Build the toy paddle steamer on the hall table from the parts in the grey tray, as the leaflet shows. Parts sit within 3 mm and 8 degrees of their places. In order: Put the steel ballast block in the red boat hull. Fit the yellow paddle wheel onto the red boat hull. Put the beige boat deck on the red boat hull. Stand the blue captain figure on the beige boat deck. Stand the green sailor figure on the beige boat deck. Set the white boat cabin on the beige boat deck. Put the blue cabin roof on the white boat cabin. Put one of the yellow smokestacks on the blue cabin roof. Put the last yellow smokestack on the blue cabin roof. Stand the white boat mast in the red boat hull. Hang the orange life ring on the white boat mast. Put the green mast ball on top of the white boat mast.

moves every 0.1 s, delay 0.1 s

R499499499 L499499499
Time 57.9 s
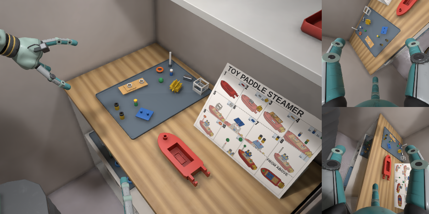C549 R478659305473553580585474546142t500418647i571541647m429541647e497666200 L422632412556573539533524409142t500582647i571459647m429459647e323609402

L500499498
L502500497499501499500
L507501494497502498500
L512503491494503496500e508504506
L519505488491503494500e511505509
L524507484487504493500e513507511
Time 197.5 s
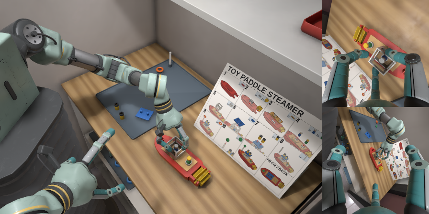C549 R463640330528553580595474484142t500418647i571541647m429541647e413647235 L516697379533587463407524473049t500535647i523487644m468482646e453669452

L500497498t500503500i503498500m498499500
L500497499t500504500i504498500m496499500
L500497499t500507500i510494501m494497500
L500495499t500505500i510494502m496498500
L500491500i509495502
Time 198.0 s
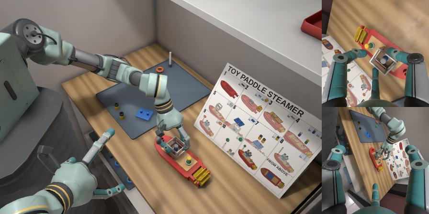C549 R463640330528553580595474484142t500418647i571541647m429541647e413647235 L516696379533587463407524473064t500542647i531482645m463479647e454669451

L499480500i506497501
L498472502501501500500t500503500i506496501m497498500
L495473507502506499500t500504500i506497500m496498500
L491482513504511498500t500504500
L488494520507516497500e495492516
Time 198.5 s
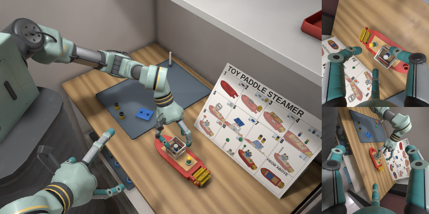C549 R463640330528553580595474484142t500418647i571541647m429541647e413647235 L516688380532587463406525477075t500546647i539477646m460477647e457664453

L486501523508519497500i501499500m499499500
L484506525509521497500
L484507526509521496500
L484507525509521496500
L484506525509521496500
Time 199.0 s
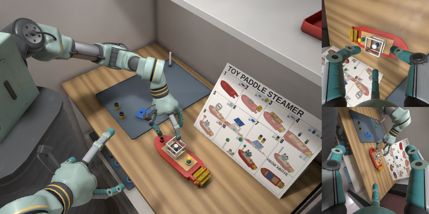C549 R463640330528553580595474484142t500418647i571541647m429541647e413647235 L509690391526590466406531512078t500547647i540476646m459476647e453660464

L484507525509521497500
L484507525509521497500e488495516
L484507525509521497500
L484507524509521496500
L484506524509521496500
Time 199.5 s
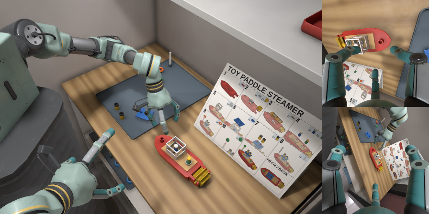C549 R463640330528553580595474484142t500418647i571541647m429541647e413647235 L503693402521593471417533545078t500547647i540476646m459476647e447657472

L484507524509521496500
L484506525509521496500
L484507525509521497500
L484507525509521497500e485493513
L484507525509521497500e485494512
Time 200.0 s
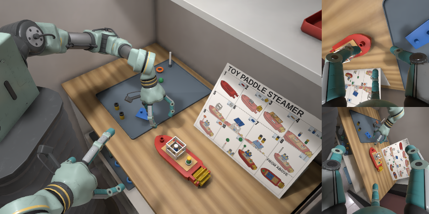C549 R463640330528553580595474484142t500418647i571541647m429541647e413647235 L497697412518595476435530570078t500547647i540476646m459476647e441653478

L484507525509521496500
L484507524509521496500
L483507524509521496500
L483507524509521496500
L484506525509521496500
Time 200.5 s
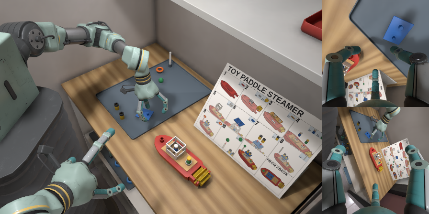C549 R463640330528553580595474484142t500418647i571541647m429541647e413647235 L490700423517597484462522590078t500547647i540476646m459476647e434649485

L484507524509520497500
L486507521508518497500
L489508517507514497500e488495506
L493509510504509498500e491502502
L496509505502505499500e495507498
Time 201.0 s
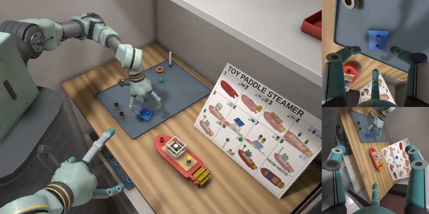C549 R463640330528553580595474484142t500418647i571541647m429541647e413647235 L485705433519598490490512599078t500547647i540476646m459476647e426643491

L499507501501502500500
L500504500
hold
hold
hold
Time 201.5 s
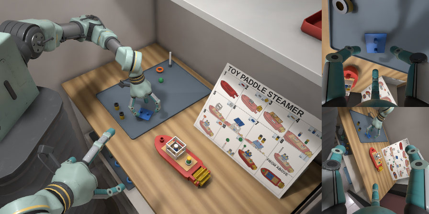C549 R463640330528553580595474484142t500418647i571541647m429541647e413647235 L485707434519598491492511599078t500547647i540476646m459476647e425645490

hold
L499499499
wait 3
L499502500
L500506500
L501512499
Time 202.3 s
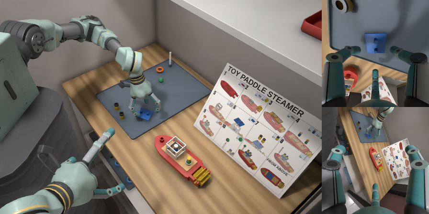C549 R463640330528553580595474484142t500418647i571541647m429541647e413647235 L485708434519598491492511599078t500547647i540476646m459476647e426645490

L502516499
L503518498
L502516499
L501511499
L500507499t500496500i497502500m504502500
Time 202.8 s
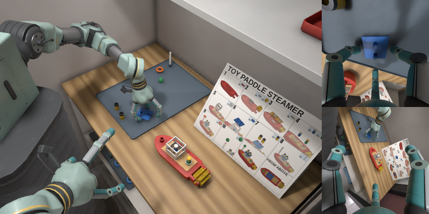C549 R463640330528553580595474484142t500418647i571541647m429541647e413647235 L486715433519598491492511599078t500547647i540476646m459476647e425651487

L499503500t500495500i496503500
L498501500t500495500m504503500
L497501501t500495500i496503500m504503500
L496501500t500495500i496502500m504502500
Lt500498500i498502500m502501500
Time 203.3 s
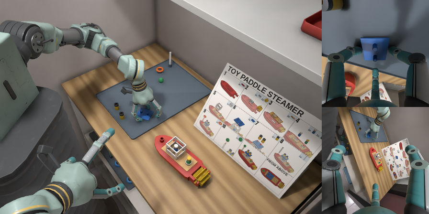C549 R463640330528553580595474484142t500418647i571541647m429541647e413647235 L486716434519598491492510599068t500543647i536478646m464480647e424652487

Lt500494499i493505499m507503499
Lt500492499i491506499m509505498
hold
L498500499t500491499i493505499m506504499
Li494506498m504503499
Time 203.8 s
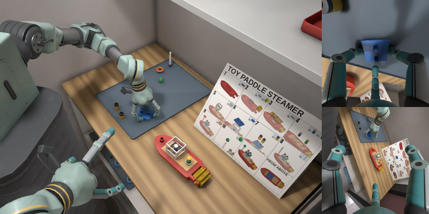C549 R463640330528553580595474484142t500418647i571541647m429541647e413647235 L486716434519598492492510599056t500541646i531480646m473484645e424652487

Lt500491498i494507498
L498498498i494508498
L498496499t500491499
L498491499
L499484500
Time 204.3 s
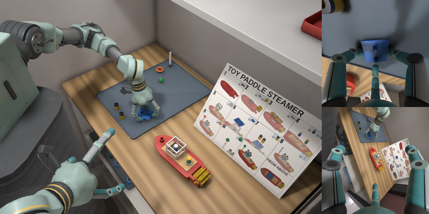C549 R463640330528553580595474484142t500418647i571541647m429541647e413647235 L486716434519598491492510599053t500539647i530479646m476486644e424651488

L499483500i495509498m501500500e503494502
Li496509498m500500501e502497501
Lt500493499i497509499m499499501
Lt500494499i497508499m498499501
Lt500495499i497507499m498498500
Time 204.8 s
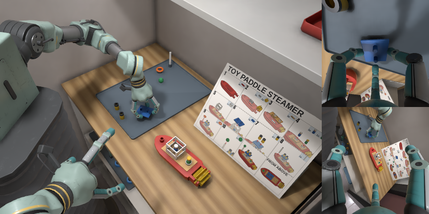C549 R463640330528553580595474484142t500418647i571541647m429541647e413647235 L486712434519598491492511599054t500539647i532480646m476486645e425649488

Li497506499m497498501
L499494498t500496499i498505499
L500487497t500495499i496506499m499500500
L506481487500502500500t500494498i494507498m501501499
L515478473501506500500t500493499i492508498m503502499
L523477458500510500500t500493498i491509497m503502499
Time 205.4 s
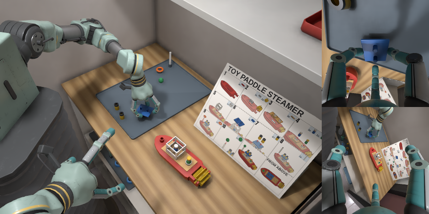C549 R463640330528553580595474484142t500418647i571541647m429541647e413647235 L487708431519598491493511599056t500539647i533480647m474485645e429649487

L528476450501512500500
L529477447501512500500i493509498
L530477446501512499500i494508498e551516454
L529477447500512499500e549511452
L529476447500512499500i493509498e548506451
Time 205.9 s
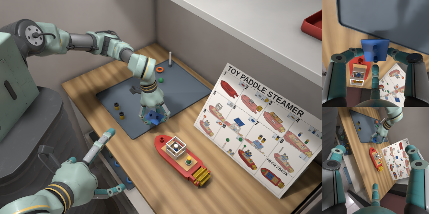C549 R463640330528553580595474484142t500418647i571541647m429541647e413647235 L499698410517598489510509599053t500539646i532480646m476486645e450656470

L529476447500512500500e547500450
L529477448501512500500e545497449
L527480451501511499500
L523484457500510499500
L517489466500507499500
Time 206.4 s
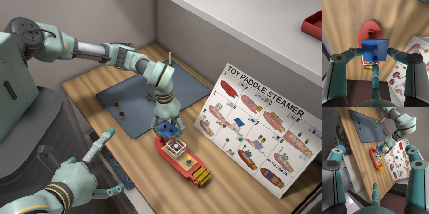C549 R463640330528553580595474484142t500418647i571541647m429541647e413647235 L511690389515598487526508596053t500539646i532480646m476486645e465655452

L512495476500505500500
L507501486500503500500
L503506494
L500509499
L499510500500500499500
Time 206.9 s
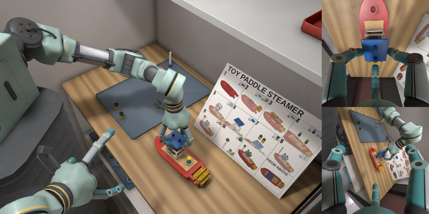C549 R463640329528553580595474484142t500418647i571541647m429541647e413647235 L516689379514598486534508594053t500539646i532480646m476486645e471655442

L499508500
L499506500
L499503500
hold
hold
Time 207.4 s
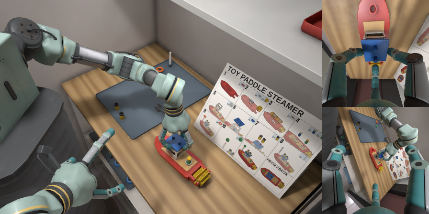C549 R463640330528553580595474484142t500418647i571541647m429541647e413647235 L516693378515598486534508594053t500539646i532480646m476486645e469658441

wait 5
L498500501499500501500
L498502501499499501500
L498505501498499501500
L499506500
L499505500499499500500
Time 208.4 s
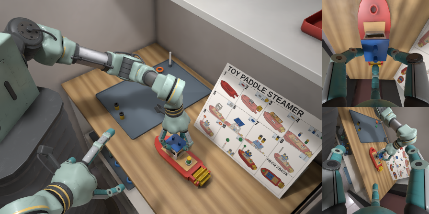C549 R463640330528553580595474484142t500418647i571541647m429541647e413647235 L516694379514598485533510594053t500539646i532480646m476486645e469658442

L499503500e498506494
hold
L498500500
hold
hold
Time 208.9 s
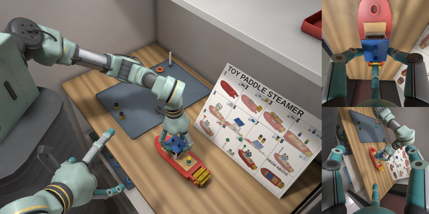C549 R463640330528553580595474484142t500418647i571541647m429541647e413647235 L516696379514598485532510594053t500539646i532480646m476486645e467660441

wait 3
L500498500t500496499i497505499
L500498499t500499500i499500500
Lt500502500i501499500m499499500
L500498498t500503500i502499500m497498500
Lt500504500i504499500m496498500
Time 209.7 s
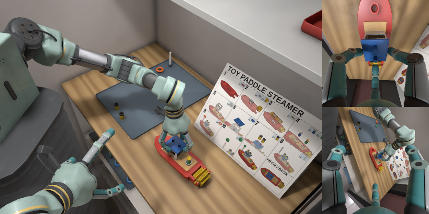C549 R463640330528553580595474484142t500418647i571541647m429541647e413647235 L516696378514598485532510594056t500541647i533478647m476486645e468660441

L501498498t500507500i507497500m488493501
L500496499t500505500i506498500m488493502
L500491500t500502500i504499500m489493502
L499481500
L499472501m497498500
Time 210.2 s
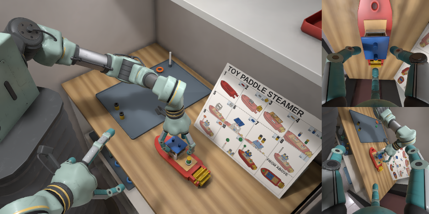C549 R463640330528553580595474484142t500418647i571541647m429541647e413647235 L517694378514598485532510594074t500547647i539477647m463478646e468660440

L499471500m498499500
L499476501
L498486500
hold
hold
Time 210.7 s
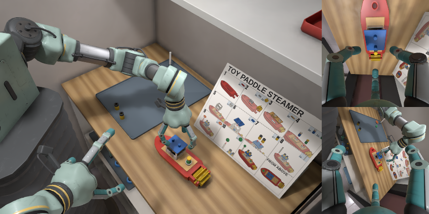C549 R463640330528553580595474484142t500418647i571541647m429541647e413647235 L517685378514598485532510594076t500546647i540477647m460477647e473652442

L499498501
hold
B499501500
B493507500
B482516499
L497498503 B471526498
L495497507499500500500 B466530498
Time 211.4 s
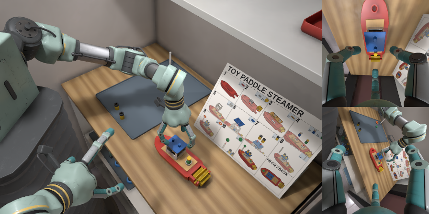C549 R462641331528553580595475484142t500418647i571541647m429541647e410647238 L515685379513598485532510594076t500546647i540477647m460477647e470652446

B469529499
B478520500
hold
hold
hold
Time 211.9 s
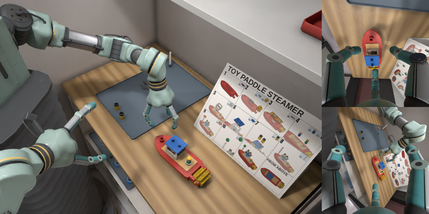C549 R449639351529554579595473484142t500418647i571541647m429541647e400647253 L504684398514598483532511594076t500546647i540477647m460477647e461652459

hold
hold
hold
hold
hold
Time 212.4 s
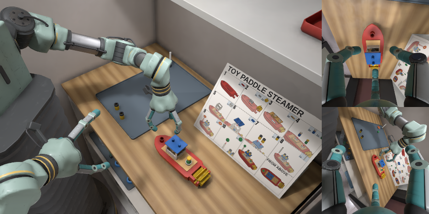C549 R452640346528553580595474483142t500418647i571541647m429541647e401647252 L505685394513598485533510594076t500546647i540477647m460477647e462652459

hold
hold
hold
hold
L492500506500498500500t500494500i495503500m505503500
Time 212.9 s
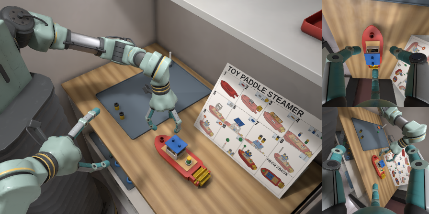C549 R452640346528553580595474483142t500418647i571541647m429541647e401647252 L506685394513598485532511594076t500546647i540477647m460477647e462652459

L486503511501496501500t500488500i490506500m510506500
R499499501 L475508518502492503500t500488500i490506500m510506500
L466512524502489504500t500488500i490506500m510506500
L458515530503487504500t500488500i490506500m511506500e480502534
L454516533503486505500t500492500m508504500e476503536
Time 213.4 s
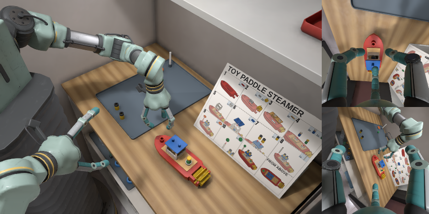C549 R451640347528553580595474483142t500418647i571541647m429541647e401647252 L499688399512598487525510596052t500533647i530482647m470483647e459652465

L452517535503485505500t500492497i490506496m510506496
L452517535503484505500t500497500i497502500m503502500
L452517535503485505500t500494498i493505497m507505497
L452517534503485506500t500486495i483510492m517510492
L452517534503485506500t500499500i498501500m502501500e470496531
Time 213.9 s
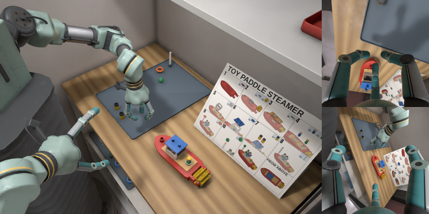C549 R451640347528553580595474483142t500418647i571541647m429541647e401647252 L479695415508599494502506600030t500523646i520488645m480489645e448651482

L453517533503485505500t500493497i490505496m510505496
L459516529503487504500t500509504i510494506m490494506
L466515524503489504500t500506503
L478514515i509495504m491495504
L488512508
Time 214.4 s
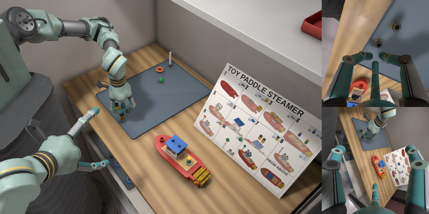C549 R451640347528553580595474483142t500418647i571541647m429541647e401647252 L460703429502600499481501598022t500520645i516491645m485491645e435649495

L495508503500499501500
L498505501500499500500
L499502500
hold
hold
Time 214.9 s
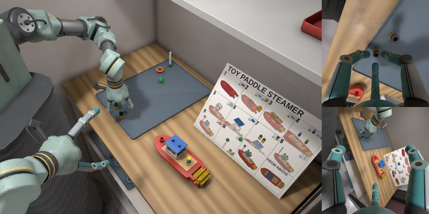C549 R452640347528553580595474483142t500418647i571541647m429541647e401647252 L457707431500600500477500597029t500523647i520488646m481489646e432649497

hold
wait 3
L499504501
L499509503
L498514503
L498515502
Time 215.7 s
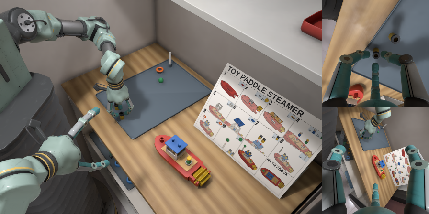C549 R452640347528553580595474483142t500418647i571541647m429541647e401647252 L457709431500600500477500597029t500523647i520488647m481489646e431650497

L499512500
L499508500
hold
hold
hold
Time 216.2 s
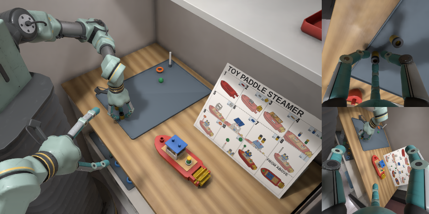C549 R452640347528553580595474483142t500418647i571541647m429541647e401647252 L457714432500600500477500597029t500523647i520488647m481489646e429653496

Lt500495500i497502500m503502500
Lt500494500i492505500m504502500
Li496503500m504502500
Lt500494500i496503500m504503500
Li496502500m504503500
Lm504503500
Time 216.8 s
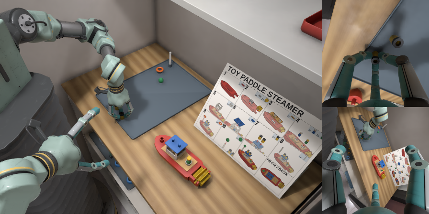C549 R452640347528553580595474483142t500418647i571541647m429541647e401647252 L457714432500600500477500597017t500515647i514492647m485491647e429653496

Lt500497498i496502498m503502498
Lt500494497i493504496m507504496
hold
hold
hold
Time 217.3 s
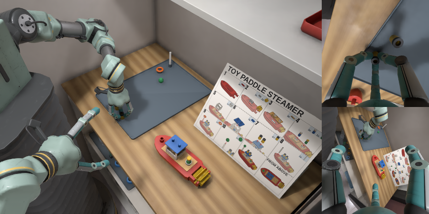C549 R452640347528553580595474483142t500418647i571541647m429541647e401647252 L457714432500600500477500597015t500514647i513493647m486492647e429652496

L499496499
L499493499
L499487500
L499484500
L499486500
hold
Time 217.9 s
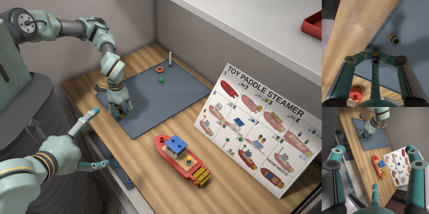C549 R452640347528553580595474483142t500418647i571541647m429541647e401647252 L457710432500600500477500597015t500514647i513493647m486492647e430651497

hold
hold
L504496496e504506494
L510493491
L522488481
L532484472
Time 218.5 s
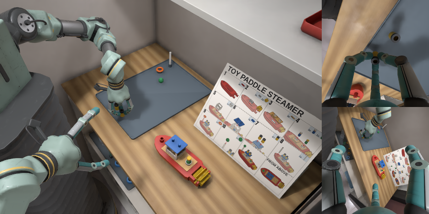C549 R451640347528553580595474483142t500418647i571541647m429541647e401647252 L459708430500600500477500597015t500514647i513493647m486492646e434651494

L540480465
L543478462
L544476461
L544476461500500499500e541495455
L544476461e538494453
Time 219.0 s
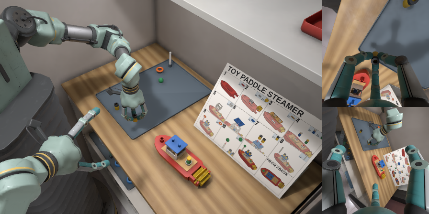C549 R452640347528553580595474483142t500418647i571541647m429541647e401647252 L477700415500600500477500597015t500514647i513493647m486492646e452651477

L544477461e536492452
L544476461e534488451
L544477461e531487450
L544477461500500499500e528486449
L543478462e524486448
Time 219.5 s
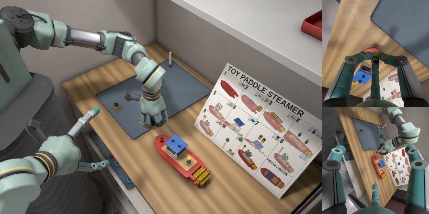C549 R452640347528553580595474483142t500418647i571541647m429541647e401647252 L495691399500600500477500597015t500514647i513493647m486492646e464647461

L536482468e519488453
L528487475e513492461
L517496485
L509502493
L502504499
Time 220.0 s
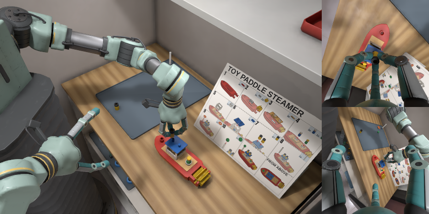C549 R452640346528553580595474483142t500418647i571541647m429541647e401647252 L510685385500600500477500597015t500514647i513493647m486492646e471642442

L500504501
hold
hold
hold
hold
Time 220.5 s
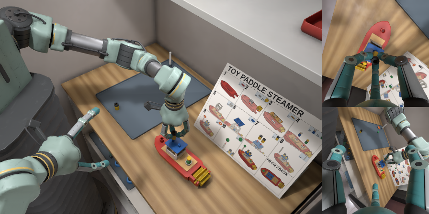C549 R452640346528553580595474483142t500418647i571541647m429541647e401647252 L511687385501600500477500597015t500514647i513493647m486492646e471643441

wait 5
L498499501
hold
hold
hold
L498500500
L498501499
L498504499
L498506500
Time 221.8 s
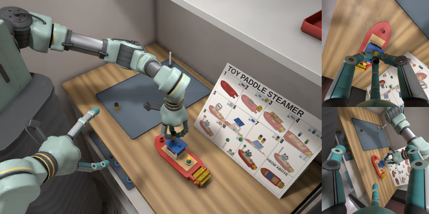C549 R452640347528553580595474483142t500418647i571541647m429541647e401647252 L511687385501600500477500597015t500514647i513493647m486492646e471644442

L498508500
L498507501
L498505501
L499503501
hold
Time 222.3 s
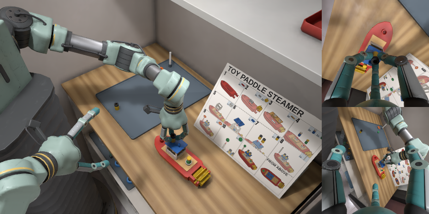C549 R452640346528553580595474483142t500418647i571541647m429541647e401647252 L510691385501600500477500597015t500514647i513493647m486492646e470646441

L499500500
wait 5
Lt500498499i497501499m503502499
Lt500500501i499500500m501500500
Lt500502500i501499500m499499500
Lt500503500i503499500m498499500
Lt500504499i504498499m497498499
Lt500506500i505497500m495497500
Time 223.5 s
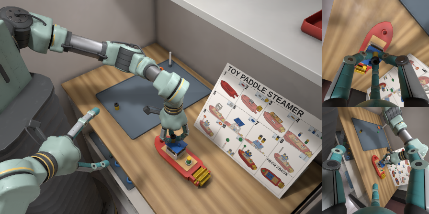C549 R452640346528553580595474483142t500418647i571541647m429541647e401647252 L510691384501600500477500597019t500517647i515492647m484491647e470647441

Lt500504500m497498500
hold
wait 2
L499497501
L499494501
L498486501
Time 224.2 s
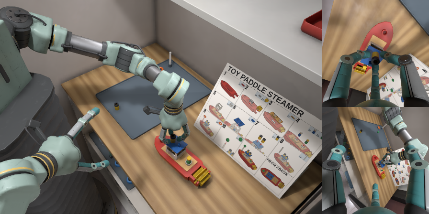C549 R451640346528553580595474483142t500418647i571541647m429541647e401647252 L510691384501600500477500597028t500522647i519489647m481489646e470647441

L497475502500501500500
L491473508499503501500t500505500i504497500m496498500
L482480519499507503500
L470494532498511506500e491501535
L462505541497515508500e483510543
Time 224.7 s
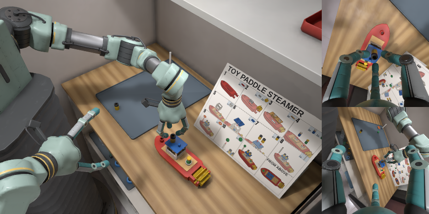C549 R452640346528553580595474483142t500418647i571541647m429541647e401647252 L508683387500600499481501598034t500525647i521488647m479488646e471641446

L457513546497516510500e478514546
L455515547497517510500e475513547
L455516547497517510500e473511545
L455515546497517510500e470510544
L455515546497517510500e468509542
